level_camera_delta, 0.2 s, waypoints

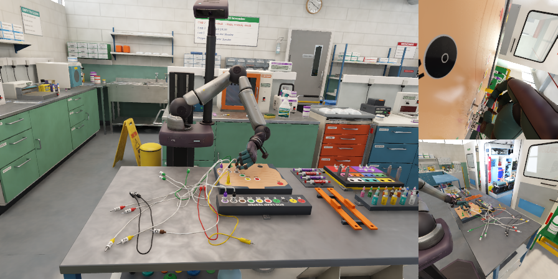R 135 438 1020, -85 48 -22, 26 1 -97, 0, tips 18 35 106, 19 56 109, 7 45 63, -10 43 56, -22 41 51. Base. Camera 506, 1 30 95, 100 -5 0

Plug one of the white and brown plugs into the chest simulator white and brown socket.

R503501501500500500500t502517490i503484488m500500500r500500500l501499501 B500500500
